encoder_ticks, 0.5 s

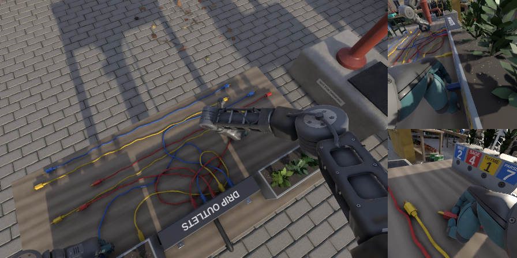R joints 66 20 -113 66 65 -93 -162, 509 -267 -2, 30 -26 -92, -67 -74 -1, 3, tips 18 33 106, 18 58 107, 6 43 69, -10 41 61. L joints 50 93 -119 118 139 -26 -93, 127 318 30, -35 -19 -92, -46 89 -1, 15, tips 17 -26 106, 17 -68 108, 6 -44 74, -10 -40 66. Torso joints 453. Base. Camera 217 -11 793, 39 -8 -92, -19 -98 0
2801,2280,759,2796,2786,989,205,3,18,33,106,18,58,107,6,43,69,-10,41,61,2616,3109,698,3389,3626,1753,993,15,17,-26,106,17,-68,108,6,-44,74,-10,-40,66,453,0,0,2048

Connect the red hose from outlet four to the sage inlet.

2838,2341,826,2829,2906,895,331,0,19,40,102,20,52,104,6,43,64,-10,42,57,2651,3154,827,3409,3472,1543,1117,15,17,-26,106,17,-67,108,6,-44,73,-10,-40,66,453,0,0,2048
